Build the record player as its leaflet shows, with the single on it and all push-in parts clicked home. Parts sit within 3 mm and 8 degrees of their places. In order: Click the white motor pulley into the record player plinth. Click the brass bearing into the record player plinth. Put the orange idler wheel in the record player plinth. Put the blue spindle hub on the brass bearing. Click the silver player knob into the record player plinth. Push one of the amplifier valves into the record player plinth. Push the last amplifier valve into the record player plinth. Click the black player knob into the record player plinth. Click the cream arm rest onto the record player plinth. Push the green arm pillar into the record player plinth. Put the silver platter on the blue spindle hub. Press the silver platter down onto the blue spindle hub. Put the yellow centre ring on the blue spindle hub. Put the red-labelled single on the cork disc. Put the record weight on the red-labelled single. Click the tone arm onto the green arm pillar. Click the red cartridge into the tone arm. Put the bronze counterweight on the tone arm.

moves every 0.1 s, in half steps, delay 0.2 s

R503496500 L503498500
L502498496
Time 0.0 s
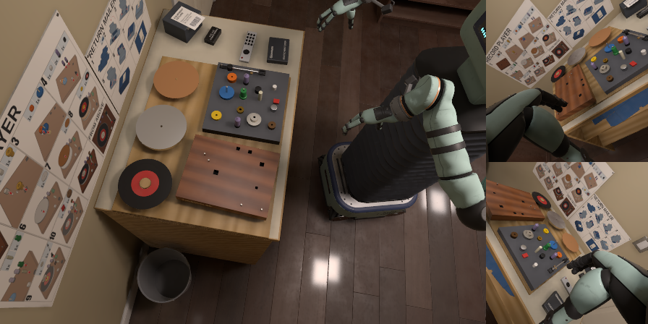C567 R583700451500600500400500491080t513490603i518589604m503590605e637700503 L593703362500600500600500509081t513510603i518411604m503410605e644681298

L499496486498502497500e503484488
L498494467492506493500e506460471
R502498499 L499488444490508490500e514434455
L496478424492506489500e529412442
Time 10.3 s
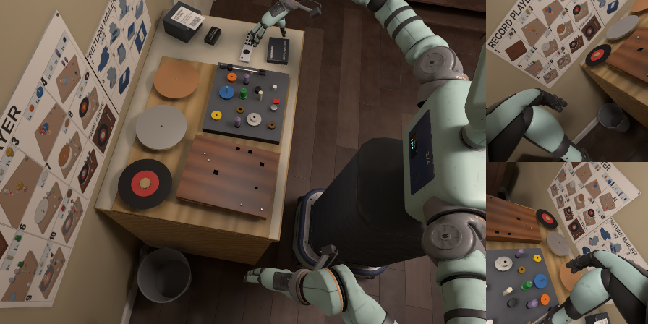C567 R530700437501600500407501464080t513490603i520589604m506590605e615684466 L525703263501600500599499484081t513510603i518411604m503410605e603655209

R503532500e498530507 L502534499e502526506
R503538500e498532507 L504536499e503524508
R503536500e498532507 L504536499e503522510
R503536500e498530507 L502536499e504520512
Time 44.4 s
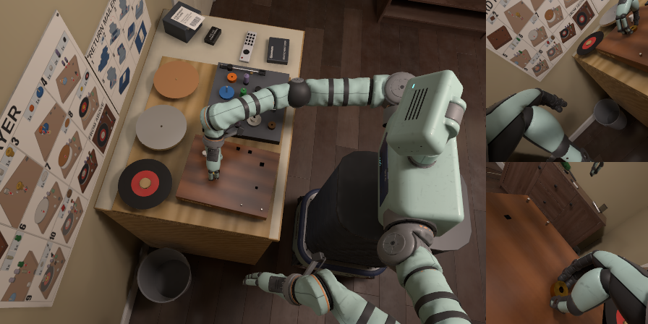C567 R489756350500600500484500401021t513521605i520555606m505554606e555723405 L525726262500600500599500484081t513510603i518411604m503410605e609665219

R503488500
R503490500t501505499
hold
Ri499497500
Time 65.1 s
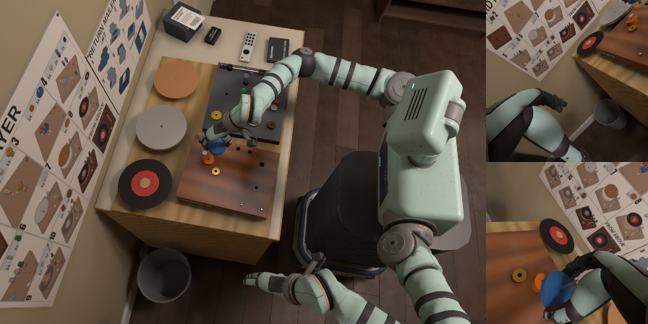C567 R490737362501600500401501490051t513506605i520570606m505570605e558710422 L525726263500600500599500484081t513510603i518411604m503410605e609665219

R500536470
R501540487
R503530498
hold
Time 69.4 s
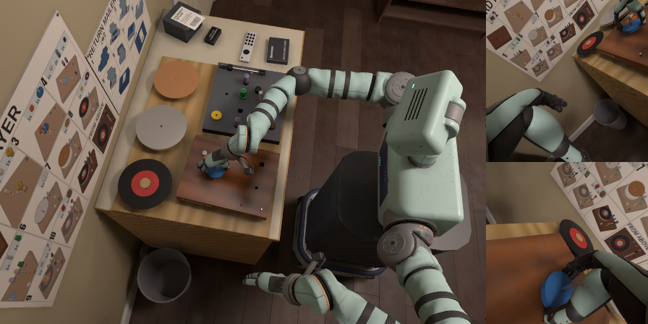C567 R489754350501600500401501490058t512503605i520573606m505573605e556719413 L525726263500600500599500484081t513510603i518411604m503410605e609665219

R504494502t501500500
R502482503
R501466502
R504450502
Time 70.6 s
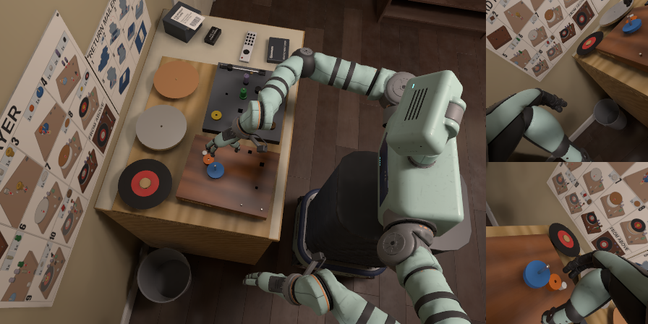C567 R498738361500600500401500485062t513502605i520576606m505577605e559711425 L525726263500600500599500484081t513510603i518411604m503410605e609665219

R570498582502490499500
R569498584500490497500
R569498584500490497500
R569498584499492498500
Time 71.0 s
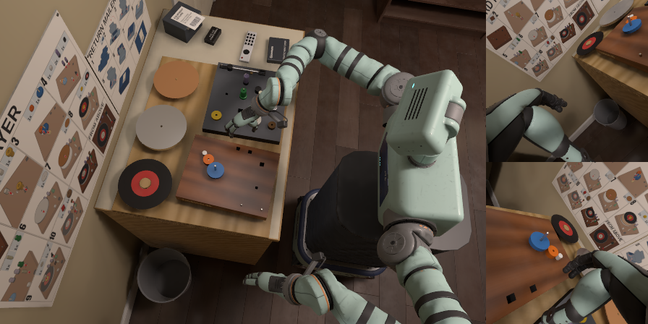C567 R513738379499600500402499478062t513502605i520576606m505577605e571712445 L525726263500600500599500484081t513510603i518411604m503410605e609665219

R568498582499492498500
R568500582502490499500
R565500579502490499500
R557500567500492497500
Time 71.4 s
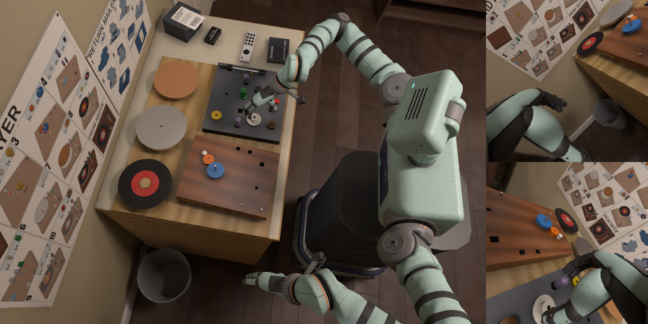C567 R527738397500600499404499471062t513502605i520576606m505577605e590710461 L525726263500600500599500484081t513510603i518411604m503410605e609665219

R546506556500494497500
R534522540500494500500
R524538529500496500500
R515542517
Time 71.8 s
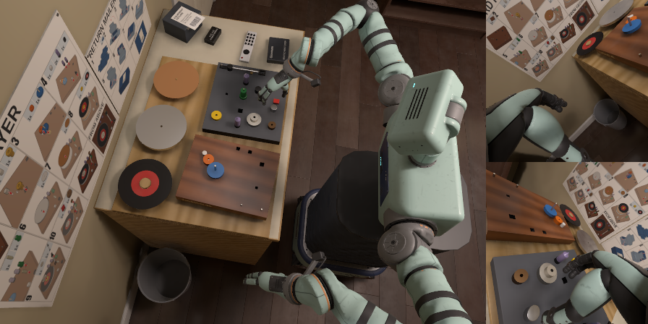C567 R538740411500600500406500466062t513502605i520576606m505577605e612704470 L525726263500600500599500484081t513510603i518411604m503410605e609665219

R506538505
R503522500
hold
hold
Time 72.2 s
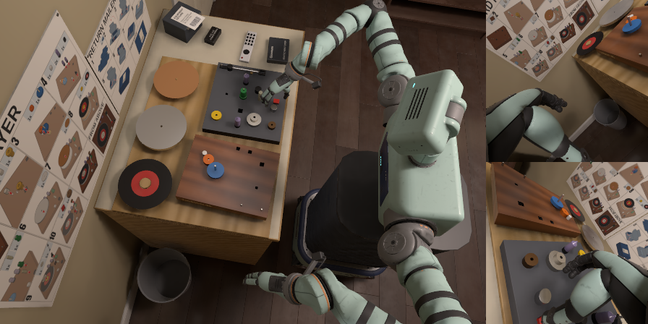C567 R540749414500600500406500465062t513502605i520576606m505577605e618704471 L525726263500600500599500484081t513510603i518411604m503410605e609665219

hold
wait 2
R500498497
hold
hold
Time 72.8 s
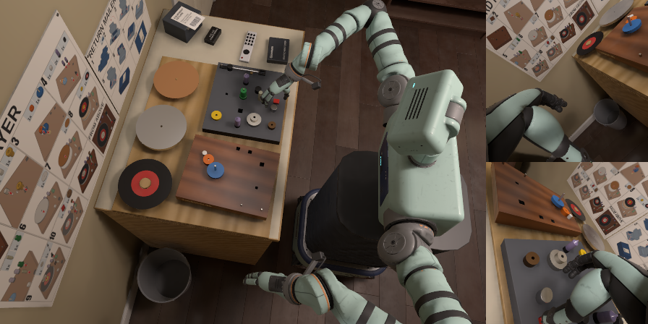C567 R540749414500600500406500465062t513502605i520576606m505577605e618704471 L525726263500600500599500484081t513510603i518411604m503410605e609665219

hold
Rt500505500i500496500m500494500
Rt500510500i500491500m500489500
Rt500511500i500490500m500489500
Rt500504500i500499500m500498500
Rt501518497i499492499m500492498
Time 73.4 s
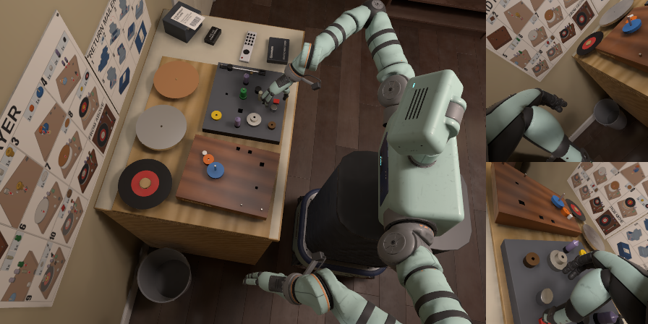C567 R540749414500600500406500465054t513506605i520572606m505572605e618705471 L525726263500600500599500484081t513510603i518411604m503410605e609665219

Rt500502500i500497500m500498500
Rt500509499i499492499m500493499
Rt499495501i500501500m500501501
hold
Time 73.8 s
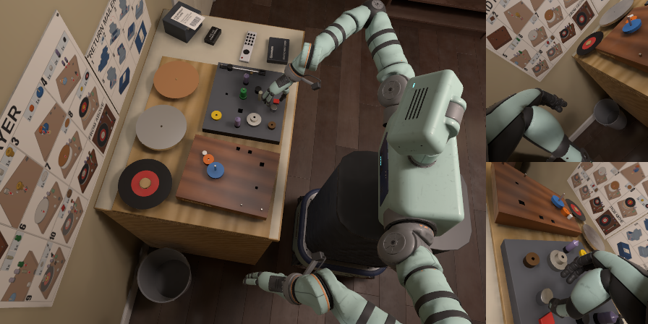C567 R540749414500600500406500465032t513519604i520564605m505563604e618705471 L525726263500600500599500484081t513510603i518411604m503410605e609665219

hold
R503508500
R503530500m500501500
R502542499
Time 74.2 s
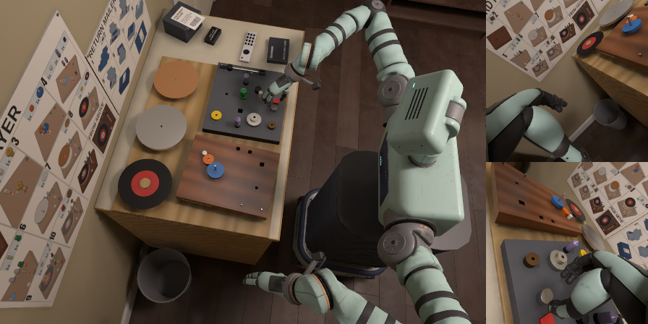C567 R540749414500600500406500465037t512515605i520565605m505564605e618705471 L525726263500600500599500484081t513510603i518411604m503410605e609665219

R500540500
R501528502
R503512500
hold
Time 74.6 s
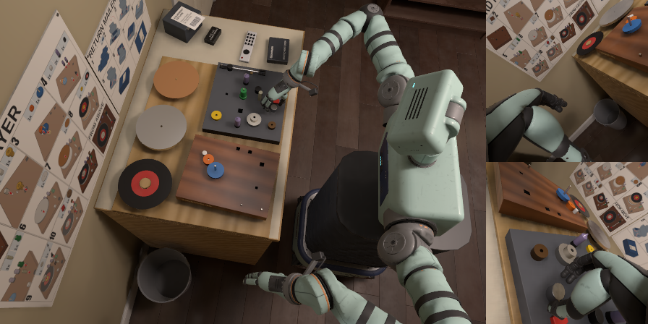C567 R540758414500600500406500465038t512514605i520565605m506565605e617709471 L525726263500600500599500484081t513510603i518411604m503410605e609665219

hold
hold
Rt500506500i500495500m500495500
hold
Rt500506500i500495500m500495500
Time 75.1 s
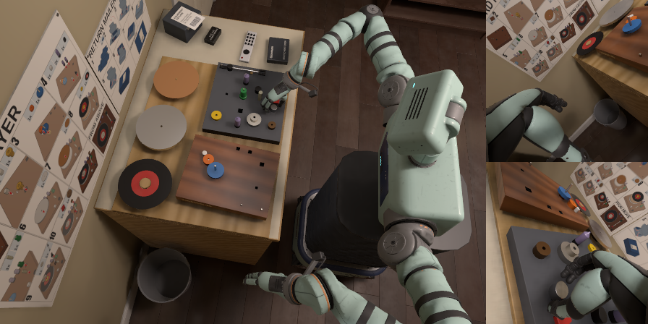C567 R540759414500600500406500465037t512514605i520565605m506565605e618710471 L525726263500600500599500484081t513510603i518411604m503410605e609665219

Rt500505500i500495500m500495500
Rt500505500i500495500m500495500
Rt500505500i500495500m500495500
Rt500505500i500495500m500495500
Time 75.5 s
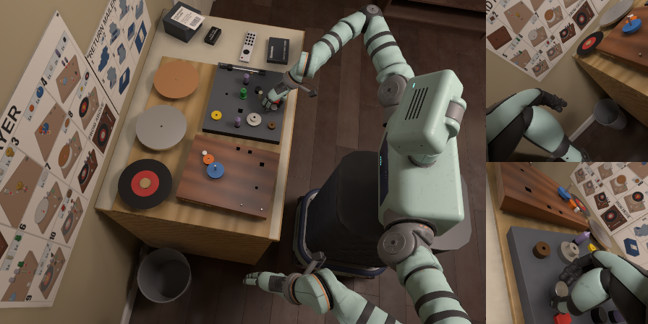C567 R540759414500600500406500465024t512521605i520558605m505558605e618710471 L525726263500600500599500484081t513510603i518411604m503410605e609665219

Rt500501500i500499500m500499500
Rt501505498i500498499m500498499
Rt501509497i500497499m500497498
R502486499
R502468499i499496499m500496499
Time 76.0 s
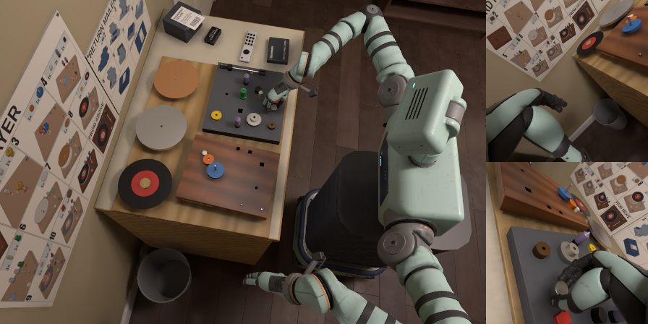C567 R540759414500600500406500465019t512523605i520555606m506555606e618710471 L525726263500600500599500484081t513510603i518411604m503410605e609665219

R500456493
R497448482
R491456467500502500500
R485474452500504500500
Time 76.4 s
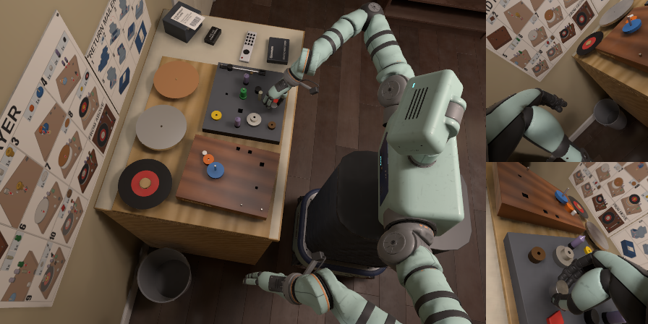C567 R540754413500600500406500465018t513525604i520555605m506555606e617708471 L525726263500600500599500484081t513510603i518411604m503410605e609665219

R479486434500506500500
R474494417500508500500
R471496410500508500500
R469496404498508501500
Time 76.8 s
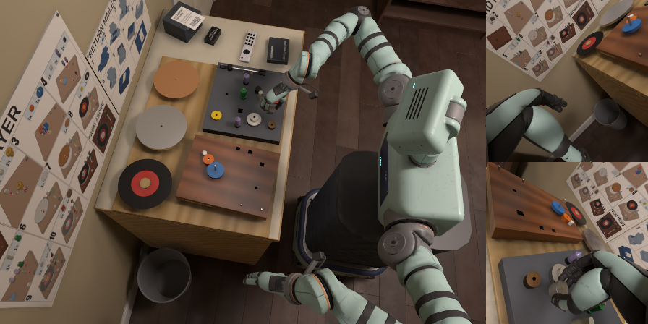C567 R537748403501600500405501468018t513525604i520555605m506555606e605711468 L525726263500600500599500484081t513510603i518411604m503410605e609665219

R469496401500508503500
R471496402501508502500
R471496402500508500500e414512417
R471498402498508501500
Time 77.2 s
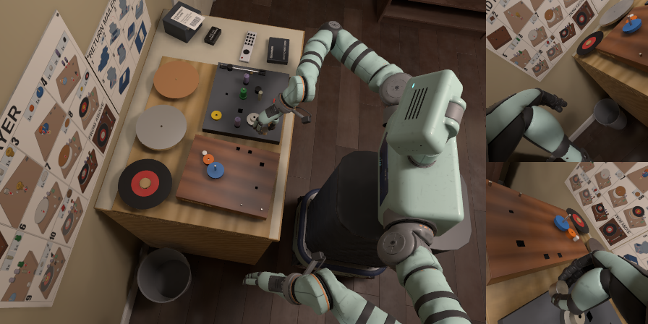C567 R530747382500600500404501474018t513525604i520555605m506555606e582716455 L525726263500600500599500484081t513510603i518411604m503410605e609665219

R469498404498508501500
R469496404498508501500
R469496404498506501500
R469496404498506501500
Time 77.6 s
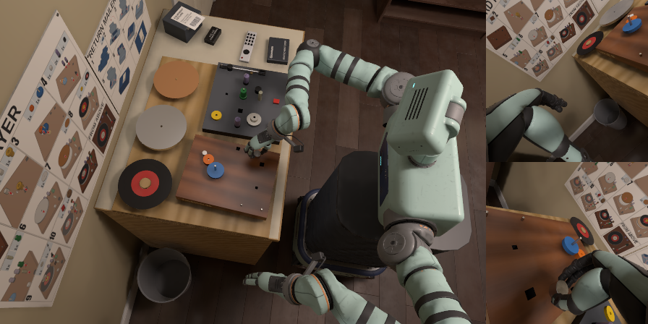C567 R522747360501600501402501480018t513525604i520555605m506555606e565717436 L525726263500600500599500484081t513510603i518411604m503410605e609665219

R470498405498508501500
R471498410498508501500
R475498422497508502500
R482498441
